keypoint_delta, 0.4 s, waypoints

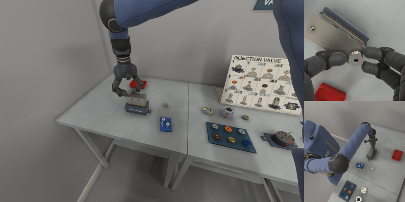R -126 361 490, 0 100 1, -96 0 -29, 27, tips 0 -25 158, 15 24 160, -15 24 160. Base. Head 3 40. Camera 478, 0 65 76, 100 0 0

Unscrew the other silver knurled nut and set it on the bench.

R499499499500501461499501538t500500500i500500500m500500500 B500500501 E501500
